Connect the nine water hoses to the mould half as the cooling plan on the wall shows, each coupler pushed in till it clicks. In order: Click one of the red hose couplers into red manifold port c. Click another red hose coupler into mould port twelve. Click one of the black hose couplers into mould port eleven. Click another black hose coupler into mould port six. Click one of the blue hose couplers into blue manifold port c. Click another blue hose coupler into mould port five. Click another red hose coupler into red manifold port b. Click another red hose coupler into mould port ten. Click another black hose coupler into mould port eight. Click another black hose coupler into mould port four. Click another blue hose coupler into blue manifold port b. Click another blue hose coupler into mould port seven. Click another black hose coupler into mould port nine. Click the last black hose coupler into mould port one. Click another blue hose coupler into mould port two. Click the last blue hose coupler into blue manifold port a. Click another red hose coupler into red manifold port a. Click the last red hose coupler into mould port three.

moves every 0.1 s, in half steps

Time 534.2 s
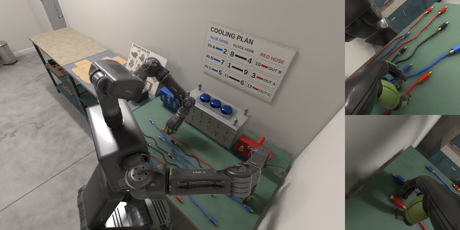C544 R596725352509600500441506419030t515524624i524569625m506569624r490540566l479539560e556644329 L505715446501600510578493562030t515476624i524431625m507431625r490460567l478461560e472632491

hold
Rm500500501
Rm501500502
R498504501500500500500t500506500i500496500m500497501
R498506501
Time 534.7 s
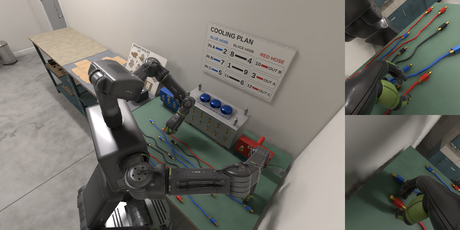C544 R596725352508600500442505419026t515526624i524567625m506568625r490540566l479539560e556644329 L504715446501600510578493562030t515476624i524431625m507431625r490460567l478461560e473632491

Ri500496500m500496501
Rt500505500i500496500
Rt500504500i500496500m500497501
Rt500504500i500496500m500497501
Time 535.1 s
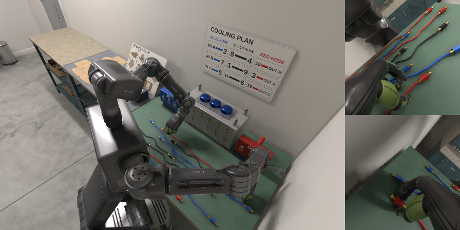C544 R596725352508600500442505419018t515531625i524564625m506565624r490540566l479539560e556644329 L504715446501600510578493562030t515476624i524431625m507431625r490460567l478461560e473632491

Rt500499500i500501500m500496501
Ri500501500
Rm500496501
Rm500496501
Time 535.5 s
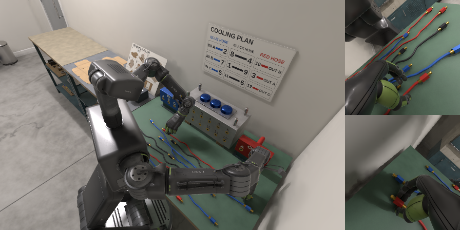C544 R596725352508600500442505419018t515530625i524564625m506561625r490540566l479539560e556644330 L504715446501600510578493562030t515476624i524431625m507431625r490460567l478461560e473632491

Rm500499501
R498506501t501513497i499495499m500498499r500500499l500500499
Rt502524492i498490497m499493497r500500497l501500497
Rt503531487i498485495m499489494
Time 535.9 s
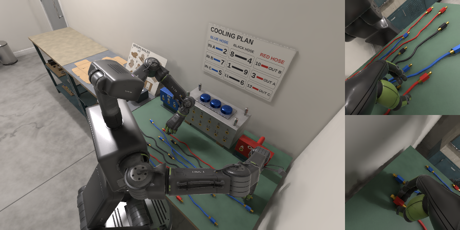C544 R596725352508600500442505419014t516533624i524564625m506561624r490540565l478539559e556644329 L504715446501600510578493562030t515476624i524431625m507431625r490460567l478461560e473632491

Rt502528488m499488494r500500497
Ri498485495m500487494r500500497l501500497
hold
Rt502525489m500488495r500500497
